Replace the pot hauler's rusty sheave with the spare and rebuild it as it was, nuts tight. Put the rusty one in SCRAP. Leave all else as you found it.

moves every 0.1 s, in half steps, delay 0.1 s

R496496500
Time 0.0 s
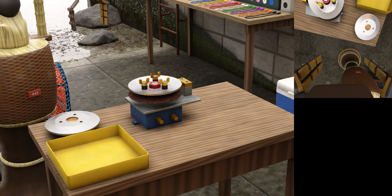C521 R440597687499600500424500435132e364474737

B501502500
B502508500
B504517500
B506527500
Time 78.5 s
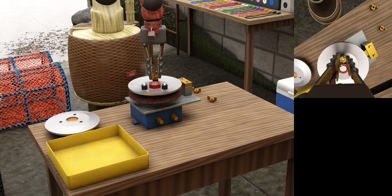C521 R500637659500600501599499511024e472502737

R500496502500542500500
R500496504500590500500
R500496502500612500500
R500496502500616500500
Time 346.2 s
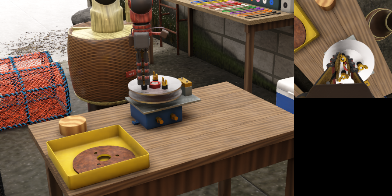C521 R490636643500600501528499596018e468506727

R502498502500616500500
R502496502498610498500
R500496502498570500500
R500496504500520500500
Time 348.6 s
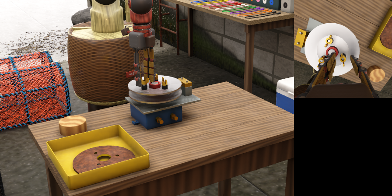C521 R490636643500600500456500410051e468506727

R502496504498384502500
R500496502500384502500
R500496502500384500500
R500496502500384500500
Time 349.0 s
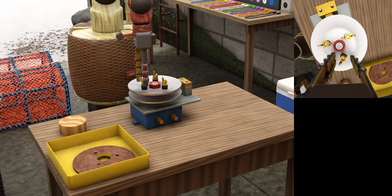C521 R490636643500600500537500407051e468506727

R500496504500384500500
R502496504498384500460
R502496504498386500460
R500496504498392502460
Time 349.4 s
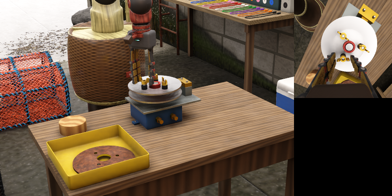C521 R490636643501600500594499466051e468506728

R500496502500430502500
R500496502
R500496502500496500460
R500496502500500500460
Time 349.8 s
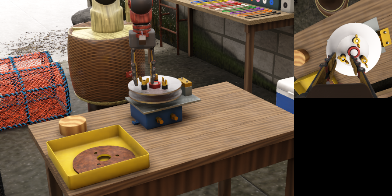C521 R490636643500600500600500507039e468506727

R500496504500502500465
hold
hold
hold
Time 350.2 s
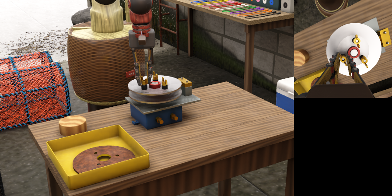C521 R490636643500600500600500506019e468506727

R500496502498546500500
R500496502500594500500
R500496502500614500500
R500496502500616500500
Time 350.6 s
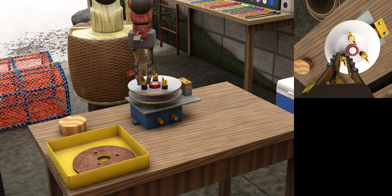C521 R490636643500600500593500464019e468506727

R498496502500616500500
R498496502500616500500
R498496502500616500500
R498496502500616500500
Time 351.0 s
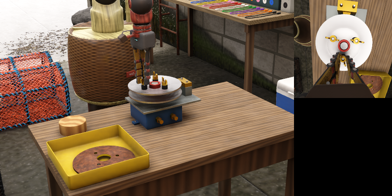C521 R490636643500600500536500407019e468506727

R498496502500616498500
R498496504500616498500
R498496504500616500500
R498496504500616500500
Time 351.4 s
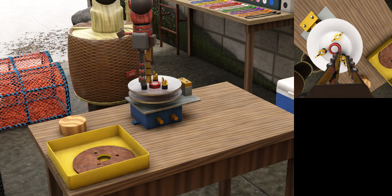C521 R490636643500600500454500411019e468506727

R498496504500616500500
R498496504500616500500
R498496504500616500500
R500496504500616500500
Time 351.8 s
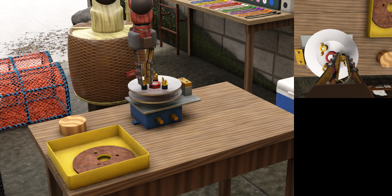C521 R490637643500600500403500475019e468506727

R500496504500616498500
R500496504500616498500
R500496504500616498500
R500496504500616498500
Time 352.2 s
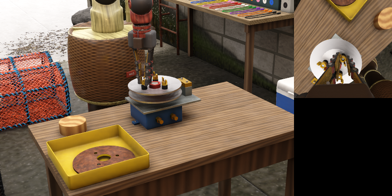C521 R490637643500600500417500556019e468506727

R500496504500616498500
R500496504500616498500
R500496504500616500500
R500496504500616500500
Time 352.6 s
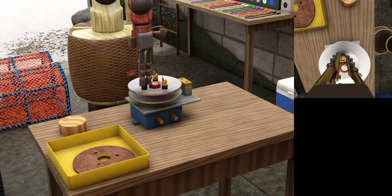C521 R490637643500600501486499599019e468506727

R502496504500616500500
R502496502500616500532
R500496502498616500500
R500496502498610500500
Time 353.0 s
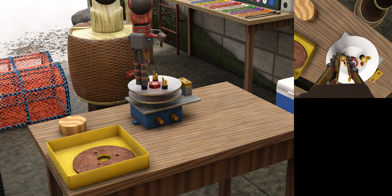C521 R490637643500600501565499576019e468506727

R500496502500570500500
R500496504500518500500
R500496502500458500500
R502496504500412500500
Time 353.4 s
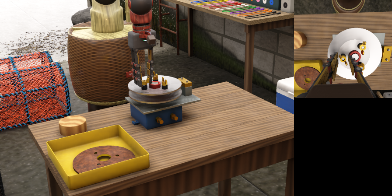C521 R490637643500600500588500548043e468506727

R502496504500388500500
R500496504500384500500
R500496502500384500500
R500496502500384500500
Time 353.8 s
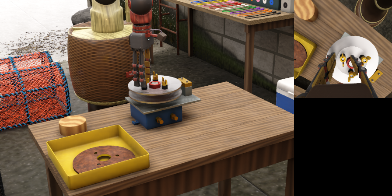C521 R490637643500600501527499596051e468506727

R500496504500384500500
R500496504498384500500
R500496504498384500500
R500496502500384502500
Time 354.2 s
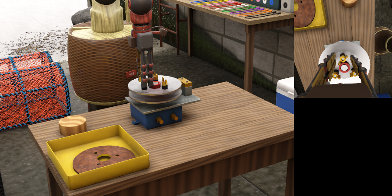C521 R490637643500600500446500584051e468506728

R500496502500384502500
R502498502500384500500
R500496504500386500500
R500496504500386500500
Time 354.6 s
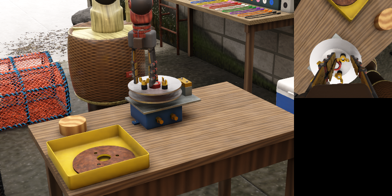C521 R490637643500600500401500515051e468506727

R500496504498384500500
R500496502498384500500
R500496502500384502500
R500496502500384502500
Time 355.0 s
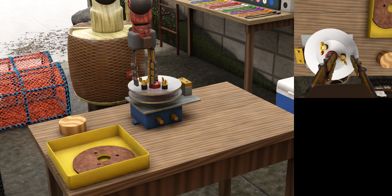C521 R490636643500600500423500437051e468506728

R502498504500384500500
R500496504498386500500
R500496504498386500500
R500496502500384502500
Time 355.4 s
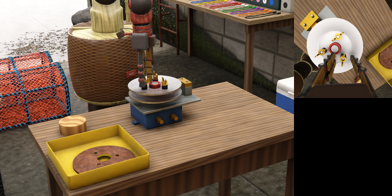C521 R490637643500600500495500400051e468506728

R500496502500384502500
R502496502500384500500
R502496504500384500500
R500496504498384500460
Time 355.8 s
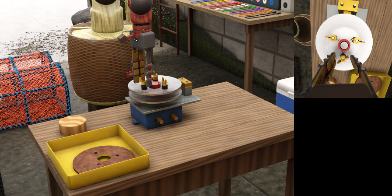C521 R490637643500600500572500430051e468506727

R500496504498384500460
R500496502500392500460
R500496502500432500500
R500496502500474500500
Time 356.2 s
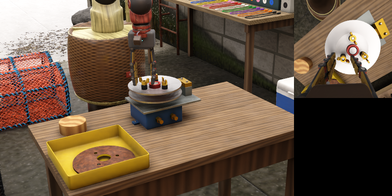C521 R490637643500600500600500502048e468506727

R500496504500496500460
R500496504500500500463
hold
hold
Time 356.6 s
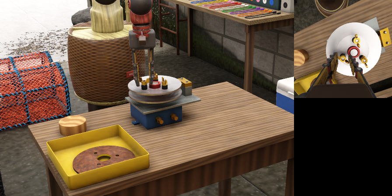C521 R489637644500600501600500507026e467506727

hold
hold
R500494500498548500500
R500494500498594500500
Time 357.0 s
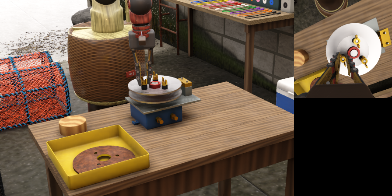C521 R490637644501600501600499504019e467506728

R500494500500616500500
R498494500500618500500
R498494500500618500500
R498496500500616500500
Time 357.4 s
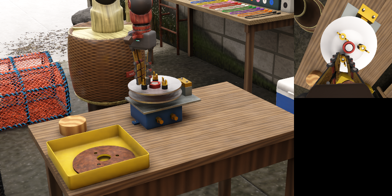C521 R490637644501600500571499430019e468506728

R498494502500618500500
R498494502500618500500
R498494502500618500500
R496496504500618500500
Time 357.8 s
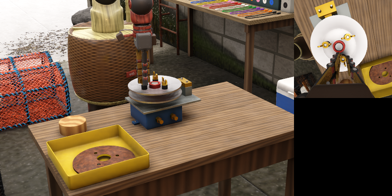C521 R490637643500600500495500400019e468506728

R496494504500618498500
R496494504500618498500
R498494504500618500500
R498496504502618500500
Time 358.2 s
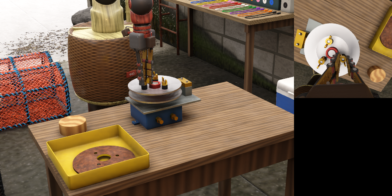C521 R490637643500600499422500437019e468506728

R497496506502618498500
R497494506500618498500
R499494506500618498500
R499496506500618498500
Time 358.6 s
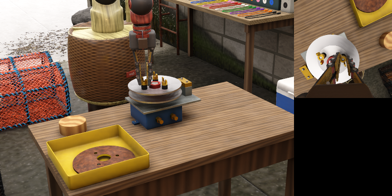C521 R490637643500600500401500516019e468506728

R499494506500618498500
R499494506500618498500
R502494504500618498500
R502494504500618498500
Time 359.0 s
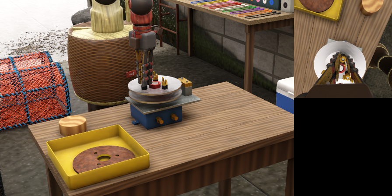C521 R490637643499600500447500585019e468506728

R502494504500618498500
R502494504500618498500
R502494502498618498500
R502494502498616498532
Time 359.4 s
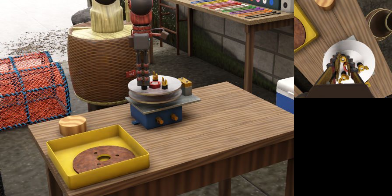C521 R490637643500600501528499596019e468507727

R502494502498616498500
R502494502498608498500
R502494500500568500500
R500494500500518500500
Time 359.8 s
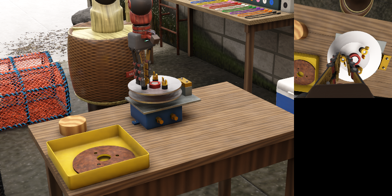C521 R490637644500600500588500548020e468507727

R500498502500458500500
R499498506498412500500
R500496504498388500500
R500496504500384500500
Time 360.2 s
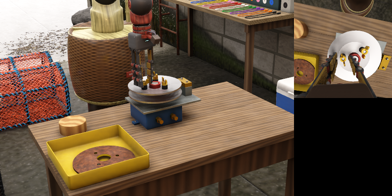C521 R490637643500600500564500577049e468506728

R500496504500384500500
R500496502500384500500
R500496502500384500500
R500498504500384502500
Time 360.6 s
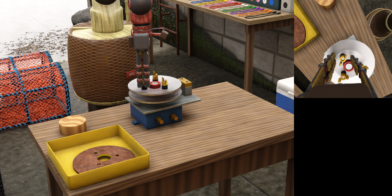C521 R490637643500600501485499599051e468507727

R500496504498384502500
R500496502498384500500
R500496502500386500500
R500498504500386500500
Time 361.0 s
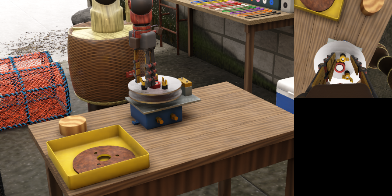C521 R490637643500600500416500554051e468507727

R502496502500384502500
R500496502500384502500
R500496502500384500500
R500496504500384500500
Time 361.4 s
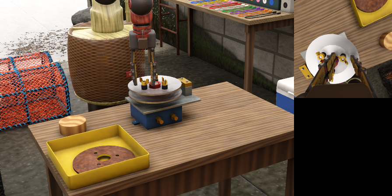C521 R490637643500600500403500474051e468507727

R500496504498384500500
R502496504498386500500
R500496502500386502500
R500496502500384502500
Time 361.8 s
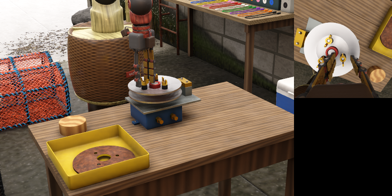C521 R490637643500600500455500411051e468507728

R502496502500384500500
R500496504500384500500
R500496504498384500500
R500496504498384500500
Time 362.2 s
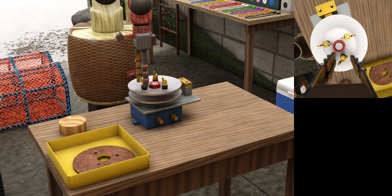C521 R490637643500600500537500407051e468506728

R500496502500384500500
R500496502500384502460
R502496502498386502460
R502496504498392500460
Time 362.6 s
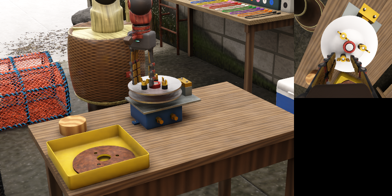C521 R490637643500600500594500466051e468507728

R500496504500432500500
R500496504500474500460
R500496502500496500462
hold
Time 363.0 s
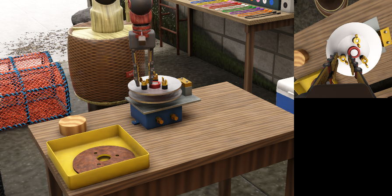C521 R489637643500600500600500507027e468507728

hold
hold
hold
hold
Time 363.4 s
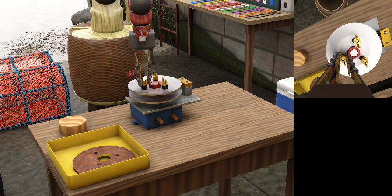C521 R490637643501600500600499507019e468507728

R500496502500546500500
R500496502500592500500
R500496502500614500500
R500496502500616500500
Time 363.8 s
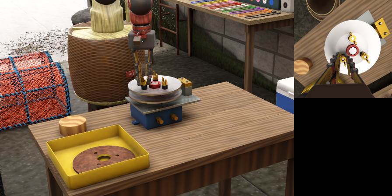C521 R490637643500600500594500465019e468507728

R500496502500616500500
R498496502500614500500
R498496502500614500500
R498496502500614498500
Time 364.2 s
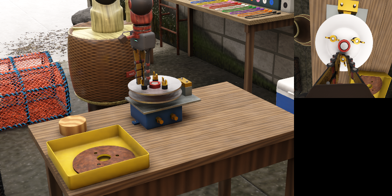C521 R490637643500600500537500407019e468507728

R498496502500614498500
R498496502500616500500
R498496504500616500500
R498496504500614500500
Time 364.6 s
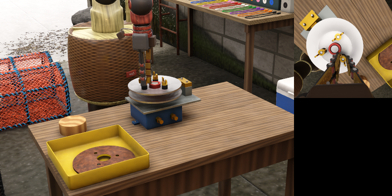C521 R490637643500600500456500410019e468507728

R498496504500614500500
R498496504500614500500
R498496504500614498500
R498496504500614498500
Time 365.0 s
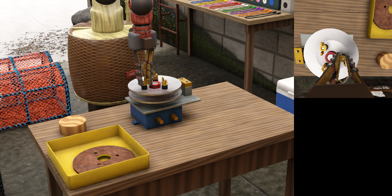C521 R490637643500600500404500471019e468507728

R500496504500616498500
R500496504500616500500
R500496504500614498500
R500496504500614498500
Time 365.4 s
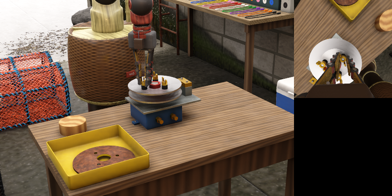C521 R490637643500600500415499552019e468507727

R500496504500614498500
R500496504500614498500
R500496504500614500500
R500496504500616500500
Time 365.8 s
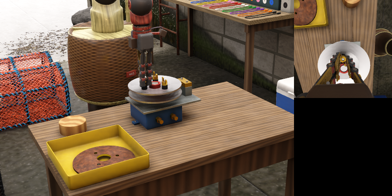C521 R490637643500600501480499598019e468507727

R500496504500616500500
R500496502500614500531
R500496502500614500500
R500496502498606500500
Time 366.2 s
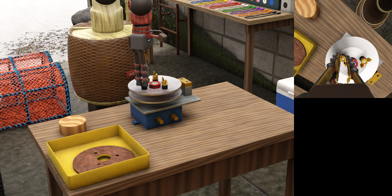C521 R490637643500600501559499580019e468507727

R500496502498568500500
R500496502500520500500
R502496504500462500500
R502496504500416500500
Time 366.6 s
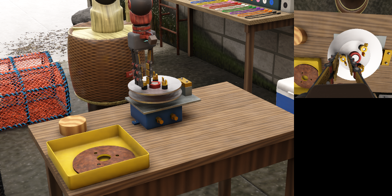C521 R490637643500600500584500554036e468507727

R502496504500394500500
R500496502500392500500
R500496502500392500500
R500496502500392500500
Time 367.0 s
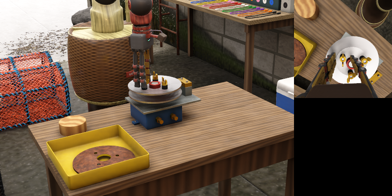C521 R490637643500600500525500597050e468507727

R500496504500392500500
R500496504498392500500
R500496504498392502500
R500496504500392502500
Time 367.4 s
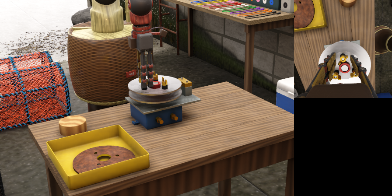C521 R490637643500600500449500586050e468507728

R500496502500392500500
R500498502500392500460
R500496502500392500460
R502496504500400500460
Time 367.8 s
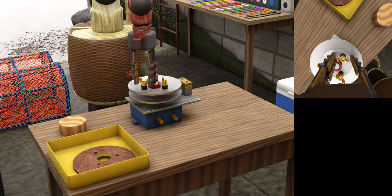C521 R490637643500600500403500524050e468507727

R500496502498436500500
hold
R500496504500496500460
R500496504500500500463
